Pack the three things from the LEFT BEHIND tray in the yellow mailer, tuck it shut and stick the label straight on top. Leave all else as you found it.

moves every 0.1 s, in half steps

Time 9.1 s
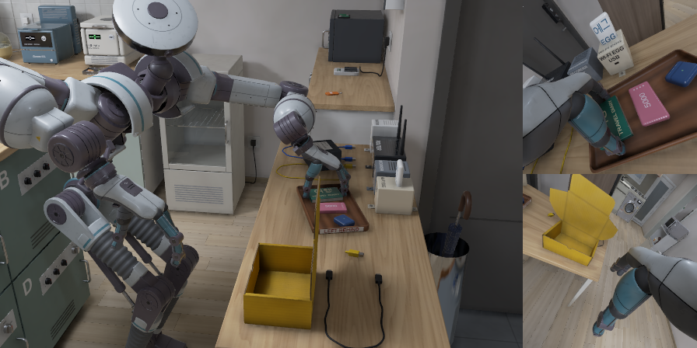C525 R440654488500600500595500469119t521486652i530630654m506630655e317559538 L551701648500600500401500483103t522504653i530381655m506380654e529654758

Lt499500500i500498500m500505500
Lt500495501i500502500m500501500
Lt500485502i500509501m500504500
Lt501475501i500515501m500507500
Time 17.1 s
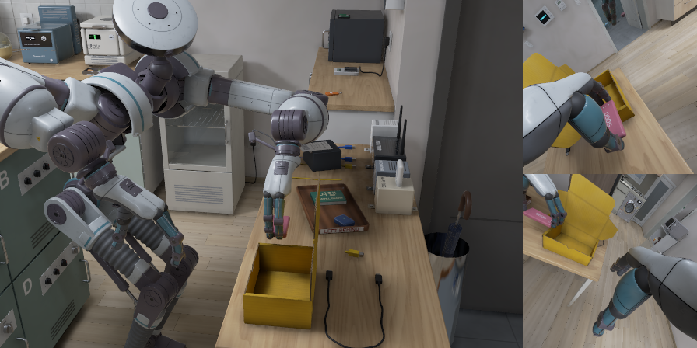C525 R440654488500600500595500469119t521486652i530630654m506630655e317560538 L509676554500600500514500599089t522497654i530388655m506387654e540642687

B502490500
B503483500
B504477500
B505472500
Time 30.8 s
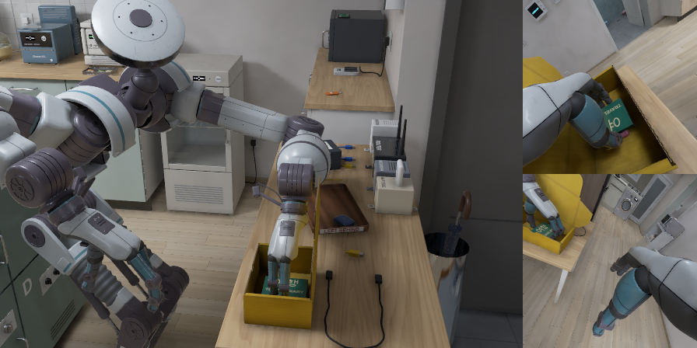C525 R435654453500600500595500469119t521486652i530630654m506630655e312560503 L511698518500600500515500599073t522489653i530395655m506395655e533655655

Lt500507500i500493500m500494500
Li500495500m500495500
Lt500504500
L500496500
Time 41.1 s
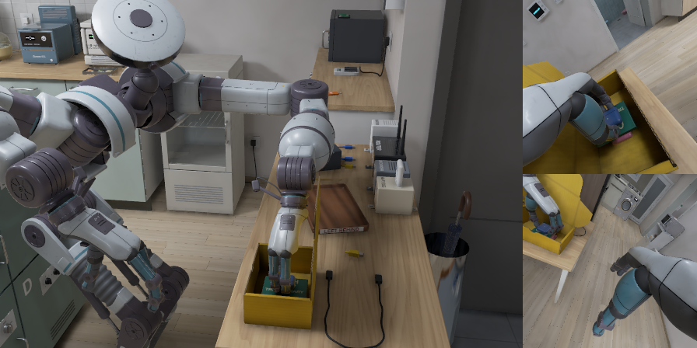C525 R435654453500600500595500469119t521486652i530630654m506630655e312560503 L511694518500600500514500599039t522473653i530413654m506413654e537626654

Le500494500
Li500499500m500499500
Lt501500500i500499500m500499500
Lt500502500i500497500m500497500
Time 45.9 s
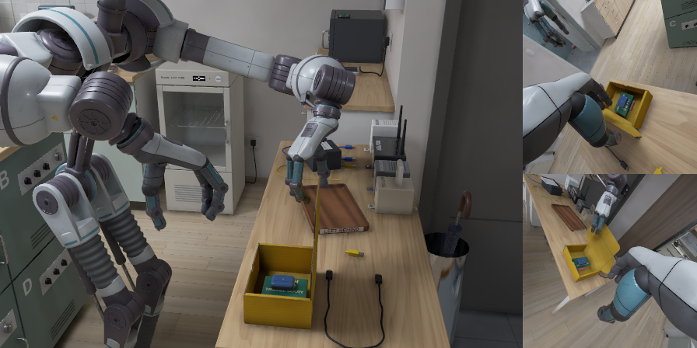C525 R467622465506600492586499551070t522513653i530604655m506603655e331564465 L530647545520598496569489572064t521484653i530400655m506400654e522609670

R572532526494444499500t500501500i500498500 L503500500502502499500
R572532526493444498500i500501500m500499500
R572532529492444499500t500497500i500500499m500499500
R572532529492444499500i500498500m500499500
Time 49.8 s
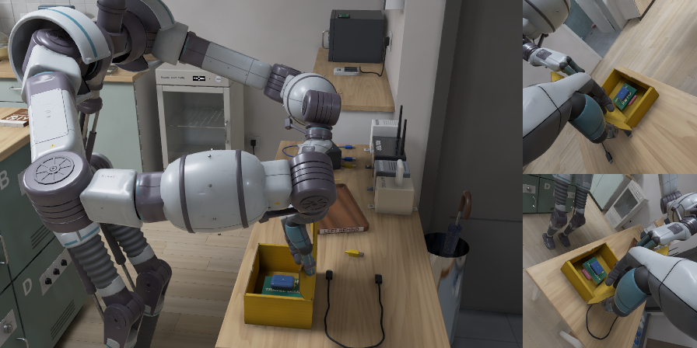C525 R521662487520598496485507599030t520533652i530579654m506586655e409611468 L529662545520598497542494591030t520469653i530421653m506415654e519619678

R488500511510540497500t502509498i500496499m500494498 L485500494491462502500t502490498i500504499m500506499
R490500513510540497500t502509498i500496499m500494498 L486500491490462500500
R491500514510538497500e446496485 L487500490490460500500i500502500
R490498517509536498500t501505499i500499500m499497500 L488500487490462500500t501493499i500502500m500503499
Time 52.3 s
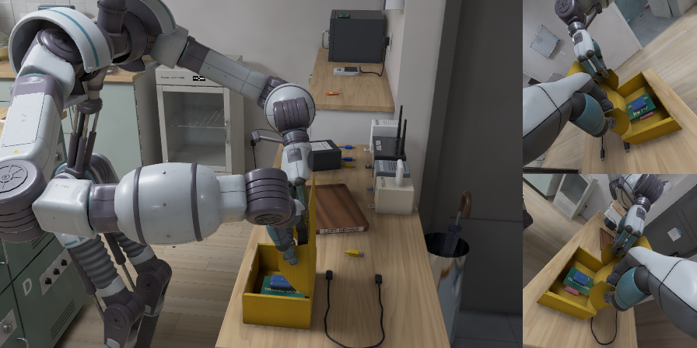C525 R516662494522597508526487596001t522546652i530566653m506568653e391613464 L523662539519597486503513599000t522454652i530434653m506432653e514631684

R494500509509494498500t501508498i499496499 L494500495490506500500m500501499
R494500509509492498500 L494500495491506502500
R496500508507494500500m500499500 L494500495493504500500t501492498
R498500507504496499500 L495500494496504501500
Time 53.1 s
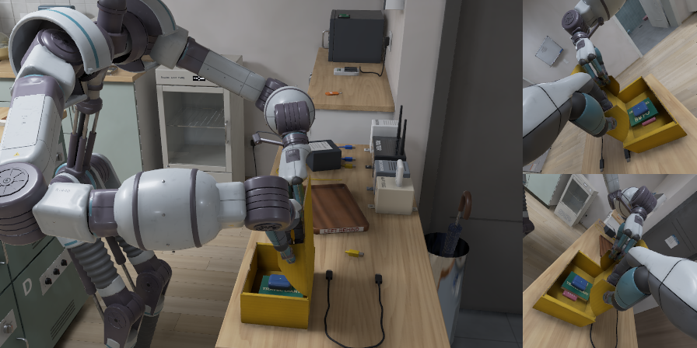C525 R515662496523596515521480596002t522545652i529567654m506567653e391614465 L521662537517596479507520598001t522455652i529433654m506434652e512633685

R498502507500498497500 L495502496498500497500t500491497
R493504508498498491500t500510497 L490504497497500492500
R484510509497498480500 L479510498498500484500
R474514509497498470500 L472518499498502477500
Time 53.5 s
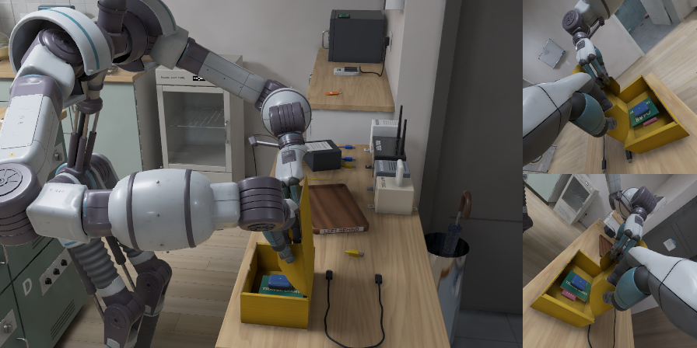C525 R514662497530594514519479596002t523545653i529568654m506567653e386614464 L520663537523595478508521597001t522455652i529433654m506434652e511635686

R469518508497498462500t499510497 L466522501497502472500
R470522507494498459500 L467526502496500471500
R473524508494498459500e420488497 L468530501496500468500
R475526506494498459500e427488500 L470534503496500468500
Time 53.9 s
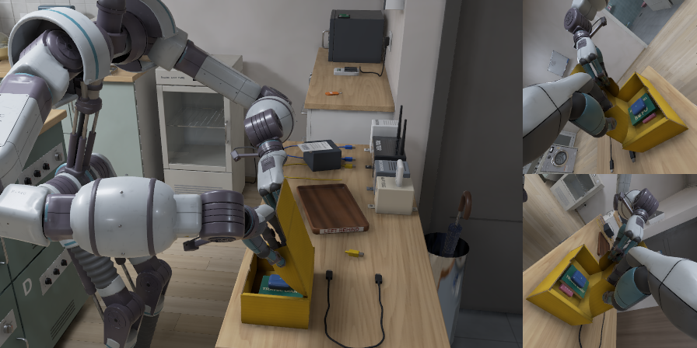C525 R509665498551585511514479597003t523545653i529568654m506567653e369613463 L514666538540588475512522597001t522455652i529433654m506434652e507642688

R476526505496498458500 L472536503496502468500
R476528505496498458500t497510497 L475538504496502471500
R479528506494498459500 L481534504497500472500
R482528506494498459500 L484532505498500477500
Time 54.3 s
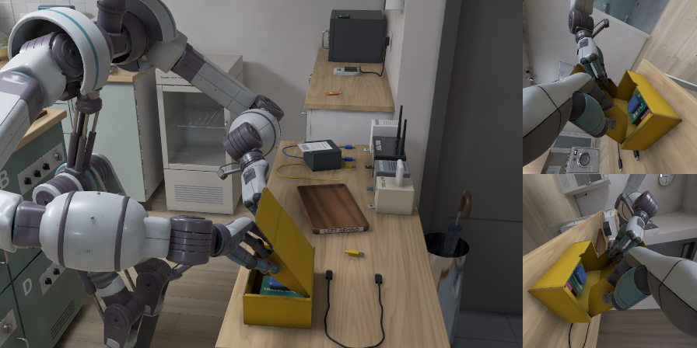C525 R505670498573568508508479597003t523544653i529568654m506567653e356613464 L509671539557577472517522596001t522455652i529433654m506434652e500651690

R482528503494498462500e452554529 L490524503498500484500
R486524501496498468500e456568535 L497516500
R491516502497498480500e471558532 L502510499500500497500
R497510502497500490500e486534521
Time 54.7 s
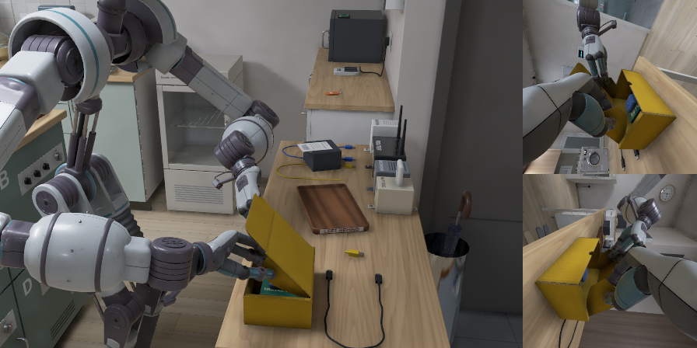C525 R502674498587548507503481598003t522544653i529568654m506567653e348624470 L508675539564571471519521596001t522454652i529433654m506434652e497655691

Re494514509
L502504499t500492498
R500504503500498500500
hold
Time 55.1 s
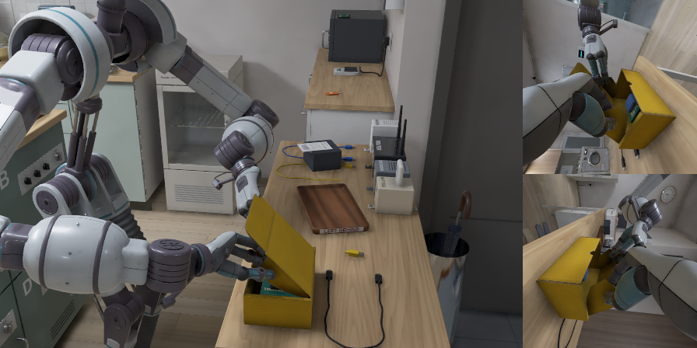C525 R502675498588546506503482598003t521544653i529567654m506567653e347626471 L508675539565571472519521596001t521454652i529433654m506434652e497654691

hold
Lt500493498
L501504502t500496499i500503499
L502504503t500501500i500499500
L501502504m500499500
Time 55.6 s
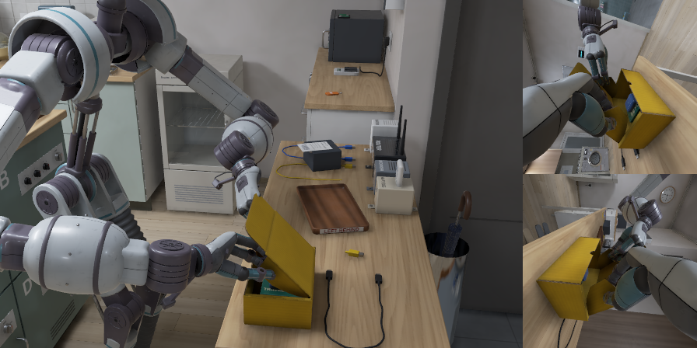C525 R502675498588546506503482598003t521544653i529567654m506567653e347626472 L508675540565571471519521596002t521455652i529433654m506434652e497654691

L499500506t500501500i500499500
L490492507i500499500m500498500
Rt499511497i501494499m500499500 L482482509497500500500t501500500i500498500m500498500
L471470512491500502500t501504499i500494500m500493500
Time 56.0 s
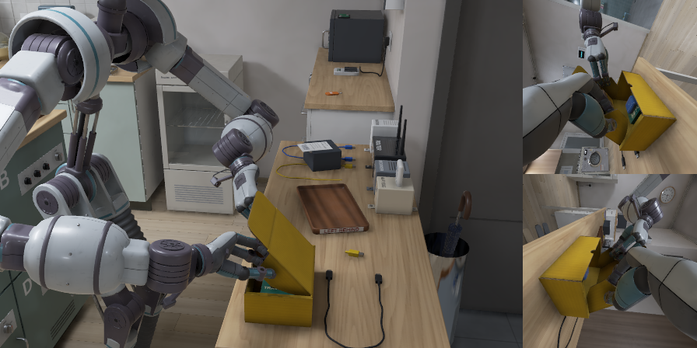C525 R502675498588546506503482598001t520545652i529567653m506567653e347626471 L506674541565571471519521596006t521458653i529432654m506432652e496655692

Rt501510497i500494498 L464464512488500504500t500501500i501500500m499498502e489510516
Rt501510497m500499500 L449458508493498510500t500500501i501502501m499501503e496506498
Rt502511497i499494498 L437456500502498519500t500500501i501503501m500502502
Rm500498499 L429446488511494532500t500501500i500504500m500504500
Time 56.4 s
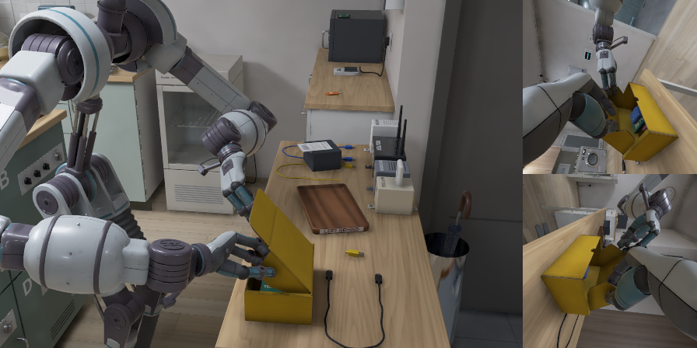C525 R502674498588546506502482598000t519547652i530566654m506567654e347626471 L495665543559574468516528595010t522461653i530431655m506430655e495656692

L429436478520492543500t500498500i500502500m500501500
Rt503509497i500495498m500498499 L444424465526492551500t500493499i500502499m500502499
Rt503510497i500494498 L466416458527494552500t500498500i500501500m500502500
L497414452525492554500t500497500i500503500m500504500
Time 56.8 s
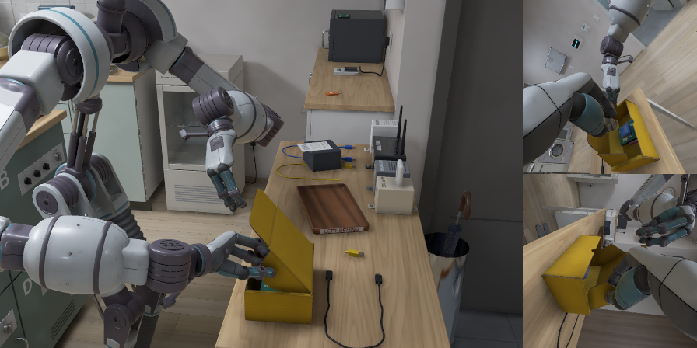C525 R502675498588546506502482598000t519547652i530565654m506567654e347626471 L483651537533593484504516599003t522457653i530434654m506432654e501650670

Ri500495498 L518422451523492550500t500496500
L531440454518494541500t500495500e522446419
L534458465516496531500t500495500
L526478481509498518500t500495500
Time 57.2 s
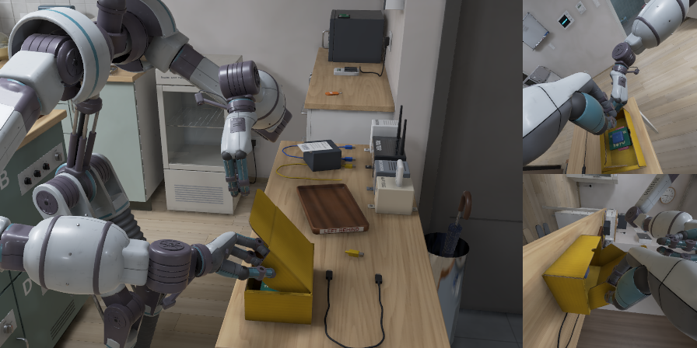C525 R502675498588546506502482598000t519547652i530565654m506567654e347626471 L487638529504600499497501600000t522453653i530436655m506436655e506639652

L511492492t500499500
Rt504510497 Lt500495498i500504499m500502499
L500498500500498500500t501491497i499507498m500503499
Lt501489496i499508497m500504498
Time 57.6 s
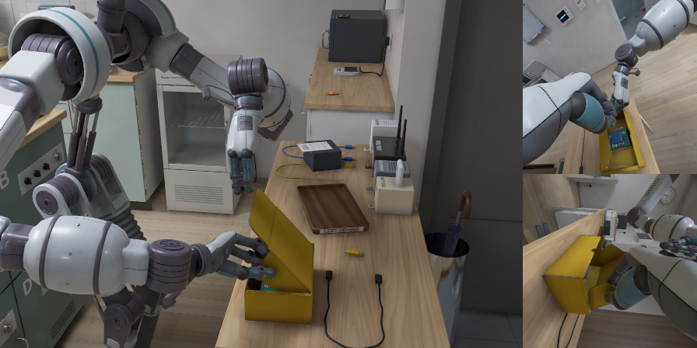C525 R502675498588546506502482598000t519547652i530565654m506567654e347626472 L488637528500600500496500600000t521450653i530436655m506437654e506638650

L502500499t500496499i500503499m500501500
Lt501499499i500502499m500499500
Rt505511497 Lt500499499i500501499
Lm500499500
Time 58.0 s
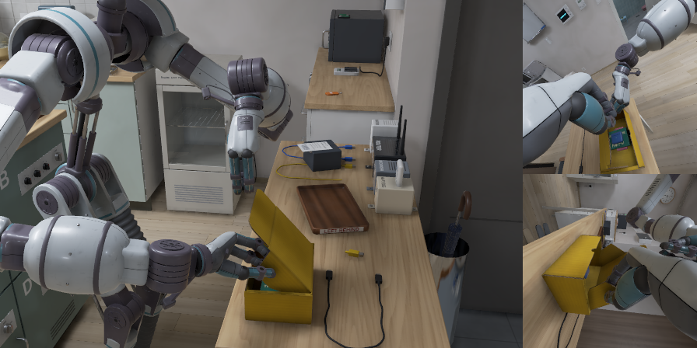C525 R502675498588546506502482598000t520547652i530565654m506567654e347626472 L488637528500600500496500600000t521451652i530436654m506437654e506638650

L500502500
Lt501498500
hold
L502500499i500503499
hold
L504500505
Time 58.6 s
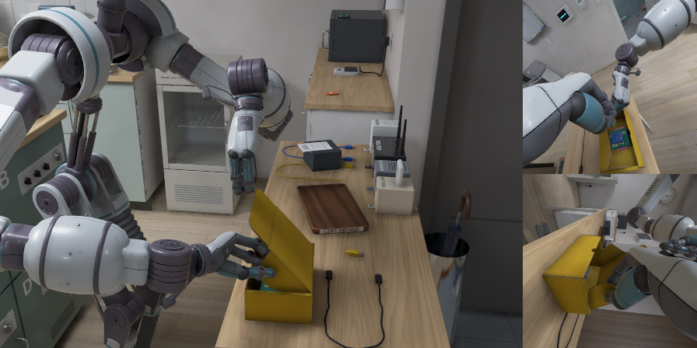C525 R502675498588546506502482598000t520547653i530565654m506567654e347626472 L488637527500600500496500600000t521451653i530436654m506437654e506638650

L508498511501498504500
L518502517500498507500
L525510516499496508500
Rt506511497i500494498 L527520512
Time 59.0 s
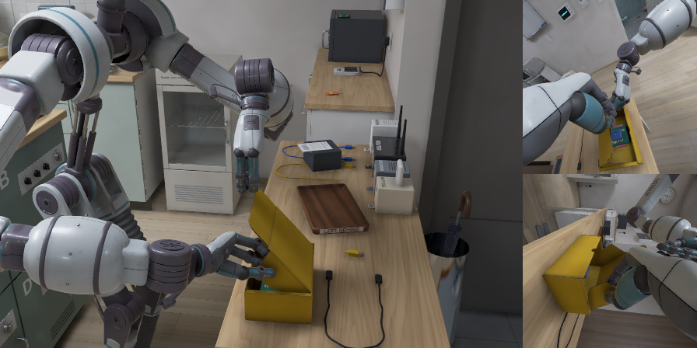C525 R502675498588546507502482598000t520547653i530565654m506567654e347626472 L490638530497600500495500600000t521451653i530436654m506437654e506639654

L522524503
L510526500499500496500
L493526500500500487500
L480526503499500476500
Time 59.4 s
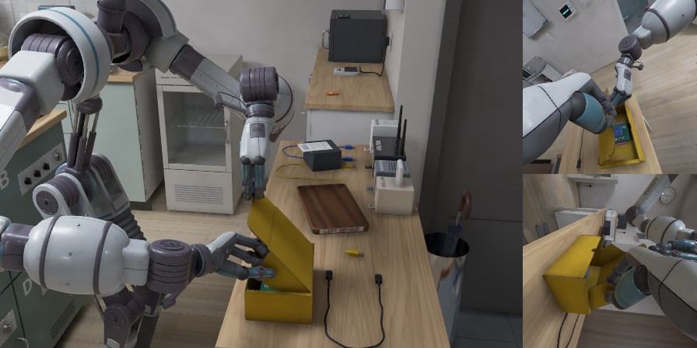C525 R502675498588546507502482598000t521547653i530566654m506567654e347626472 L493643531499600500494500600000t521451653i530436654m506437654e505641656

L472528503496500465500t500496499i499504499
Rt505507498i499496498m500499500 L472532503496500461500t501492497i499506498m500502499
Rt504507498e498510504 L472534503494500459500t501489497i499508497
Rt501504499i500498499 L478534501495500464500t501490497i500507497
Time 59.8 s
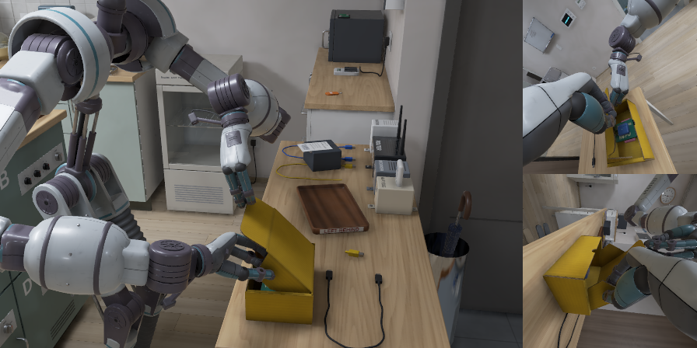C525 R502675498588546506502482598000t524546653i530566654m506567654e347627472 L488648532525597497494505600000t521450652i529436654m506438653e505643658

R499500498t497501500i501500501m500500499e494516509 L483532500497500470500t501491497
R496496495t497500500m500501500e493514510 L492520499498500481500t501495498i500505498
R490498497i500501500e488514511 L497512500498500491500t500501500i500501500m500499501
R484492499503500500500t499500499m500501500e481512512
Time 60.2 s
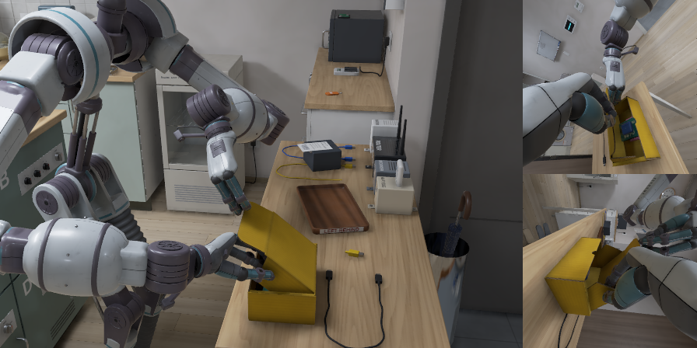C525 R501675498588546507502482598002t522545654i531566655m506568654e346630474 L486652531540592495495507600000t521449652i530435655m506438653e504644658

R473482500506500501500t499500499i500502499m500502499e470514517 Lt501497498i500504498m501500500
R464472495509500498500t500496499i500505500m500506500e462520523 Lt501492497i500507497m501502499
R459468486513500498500t500491499i500511500m500512500e459526528 L500504500
R458478464514500499500t500497500i500505501m500506501e468544537 Lm500502499
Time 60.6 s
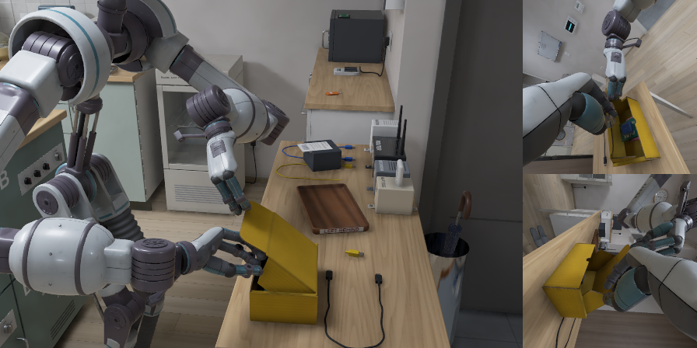C525 R494670497589545509502476597012t522540652i531572654m506574654e338634478 L486652532540592495495507600000t520449651i531436654m506438654e504644658

R463490438514502499500t500496501i500505501m499507501e480548537
R474502419515506506500t500495500i499506500m499508500
R490506417512512516500t500491501i499509500m499512500
R512502426509516526500t500490500i500511500m500509500 Lt502492498i499506498
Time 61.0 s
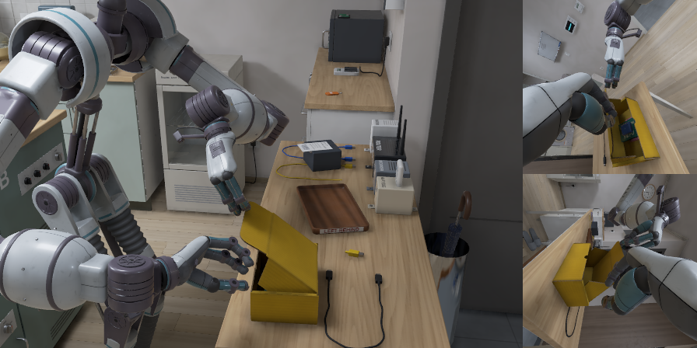C525 R488669482587548510507467594029t522534653i530581655m505585654e336638482 L486652532540592495495507600000t521449651i531436654m506438653e504645658

R528498441507518532500t500489500i500511500m500507500e528432451
R544488455505520534500t500489500i500511500m500507500e540418443 Li499507498
R551484464502520536500t500489500i500511500m500509500e549422446
R554484475502520536500t500489500i500511500m500510500e557450460
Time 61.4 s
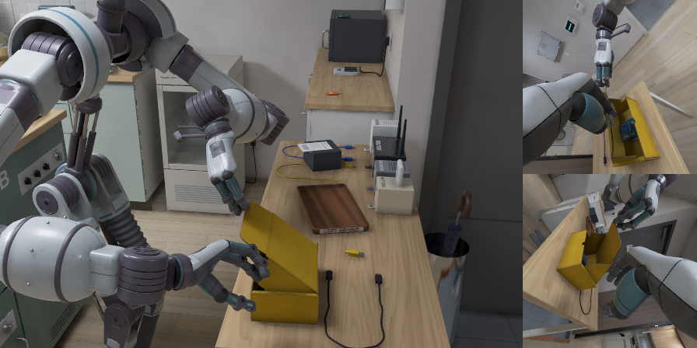C525 R494669472576565503525467591052t521522653i530593655m505594654e344624471 L486652532540592495495507600000t521448652i531436655m506438653e504645658

R557480482501518534500t500489500i500511500m500510500e564478475 Lt502492498
R558480491501516534500t500489500i500511500m500511500e572500486 Li499507497
R561482502499516536500t500489500i500511500m501511500e580514493 L503502500
R563484510496518535500t500490500i500510500m501510500e587524500
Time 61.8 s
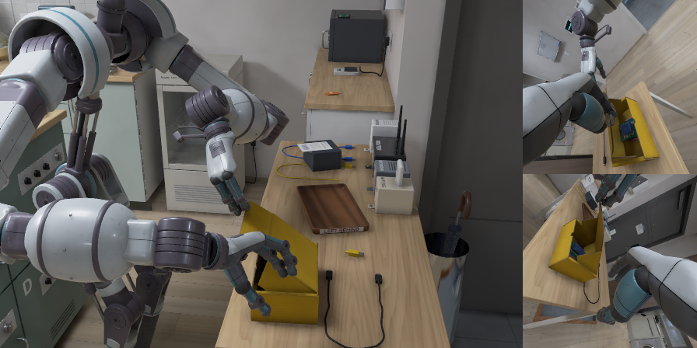C525 R507665469554584495545476586083t521506653i530610655m506609654e359623468 L486652532540592495495507600000t521448652i530436655m506438653e504644658

R561486522495518536500t500494500e594520502
R559486528495518536500m500503500 Lt502492497
R555490536493516538500
R552496543492516536500
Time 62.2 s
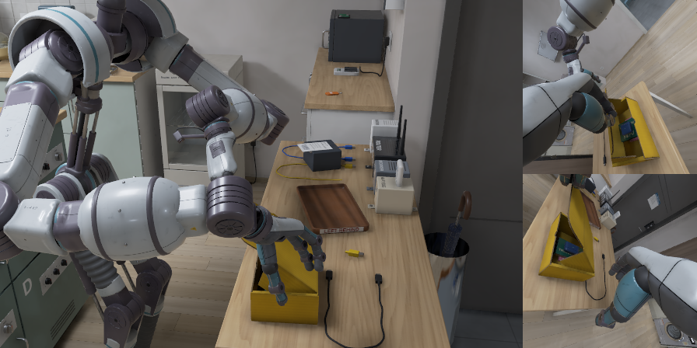C525 R518663474529595486559493580095t521500653i530616655m506615654e380625468 L486652532540592495495507600000t521448652i530436655m506438653e504644658

R553498550491516534500
R551500554489516536500
R548502557486516535500
R546506558486516535500
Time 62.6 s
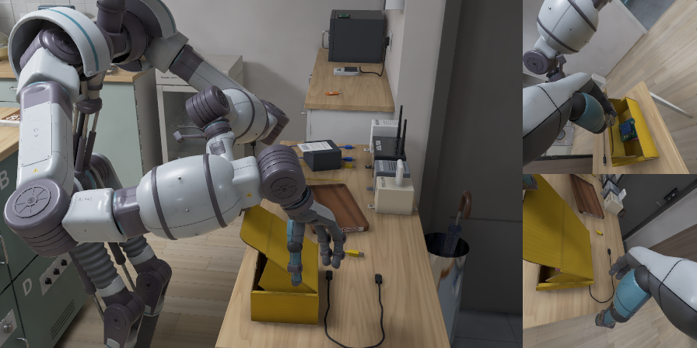C525 R526664484505597478566513574095t521500653i530616655m506615654e402625472 L486652532540592495495507600000t521448652i530436655m506438653e504644658

R543510558485516534500
R543512558485516534500
R539514558484516532500e600484537
R534516559484518532500e597480540
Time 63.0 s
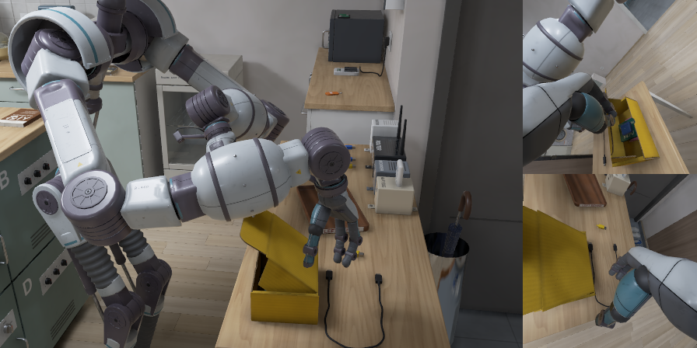C525 R535666497475592468568540562095t521500653i530616655m506615654e425624479 L486652532540592495495507600000t521448652i530436655m506438653e504644658

R529520558483518530500e590486547
R524524559483518530500e586494555
R518528557483518530500
R511532554482518529500
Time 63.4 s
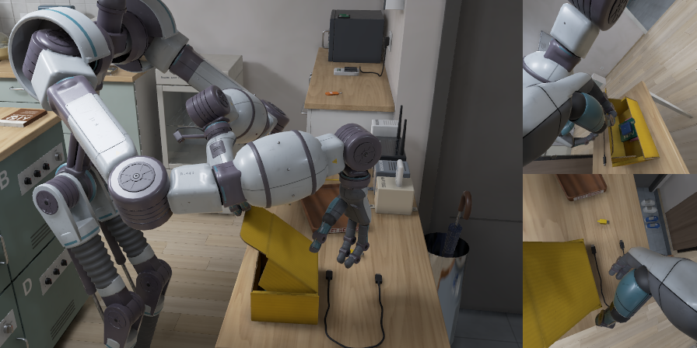C525 R538670509450578463563562547095t521500653i530616655m506615654e443622490 L486652532540592495495507600000t521448652i530436655m506438654e504644658

R506532551483516528500
R504528542487514522500
R500520527491508514500e529494526
R500510513495504506500e513488508
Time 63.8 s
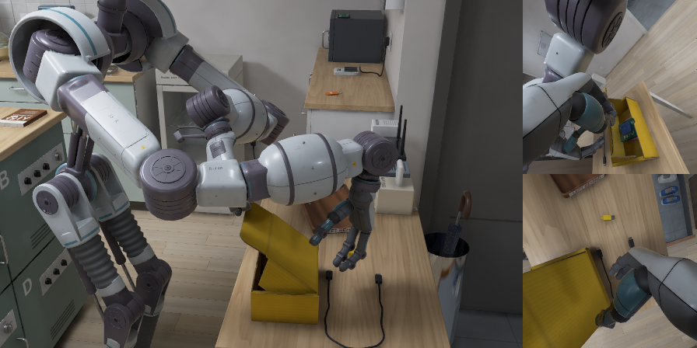C525 R538675518435565461555576534095t521500653i530616655m506615654e453622500 L486652532540592495495507600000t521448652i530436655m506438654e504644658

hold
hold
Lt502493498
Lt502492497
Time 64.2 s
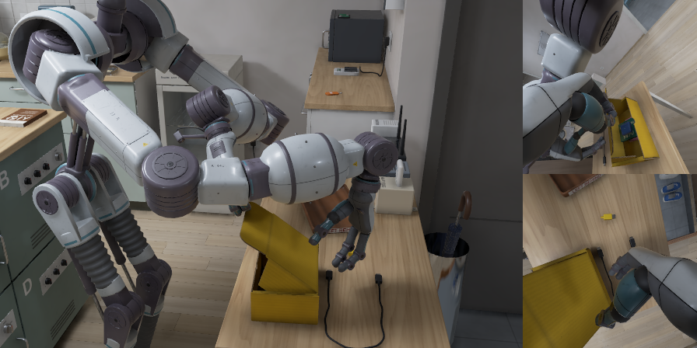C525 R538676518434564461555577533095t521500653i530616655m506615654e454621500 L486652532540592495495507600000t521448652i530436655m506438653e504644659

R497502500502502499500
R487508502500506497500
R477512502502508496500 Lt502493498
R471514502505504494500 Lt502492498
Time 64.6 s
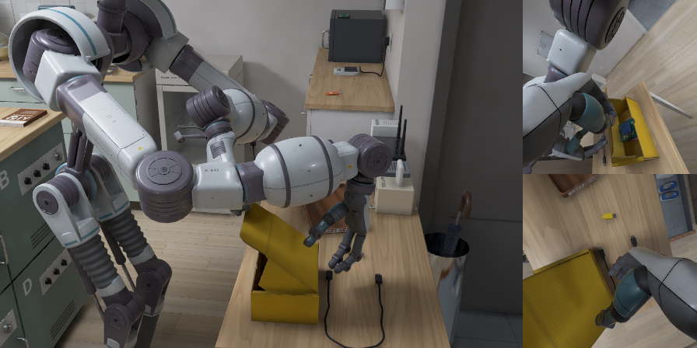C525 R535677519434566464558575531095t521500653i530616655m506615654e451623498 L486652532540592495495507600000t521449652i530436654m506438653e504644659

R470512500507494492500 L502502499
R476510498507482492500 L502504499500500497500
R485504496505478494500 L502510499501500494500
R493502498502486496500 L500518497500498490500
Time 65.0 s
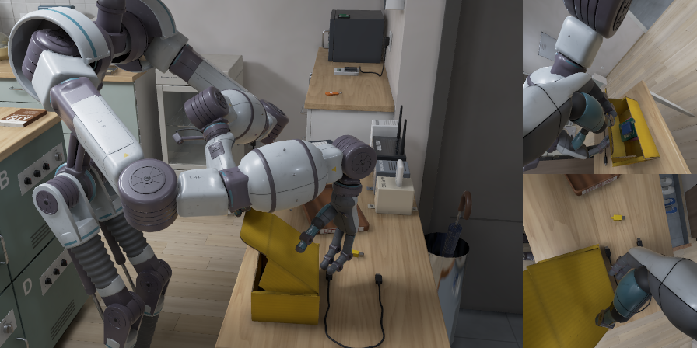C525 R531679518441571461558571540095t521500653i530616655m506615654e444625493 L486653532542591495495507600000t521448652i530436654m506438653e504644658

R499502498502494499500 L499524496499498486500
R502500499501496502500 L499528496498498481500
L500530497497498480500
R500502500500498503500i501497500 L502532499498498477500
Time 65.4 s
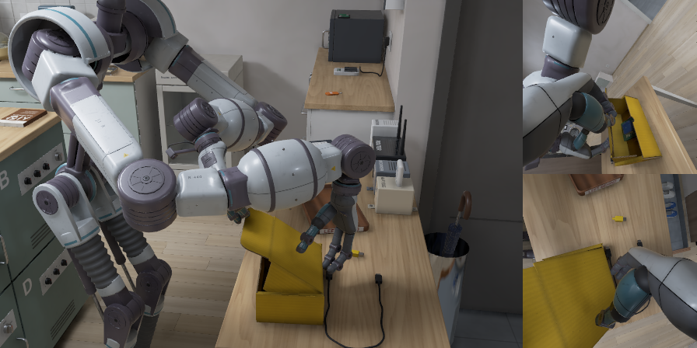C525 R531679518443571459557570543097t521500653i528619654m506615654e443625492 L486657531552585495494509599000t521448652i530436655m506438653e502646658

R500504500498498504500 L502532499498500474500
R500504500498496504500i503495501 L506534498498500471500i499508497
Ri503494501 L509536498497500470500
R497504500500496503500i504493501 L512538499499500468500
